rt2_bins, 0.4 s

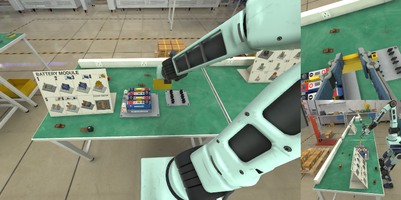R 519 33 1053, 72 -2 -70, -2 -100 1, 35. Base. Camera -4 132 1488, 62 -3 -78, -4 -100 0

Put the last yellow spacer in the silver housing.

0 114 199 139 129 128 128 207 128 128 128
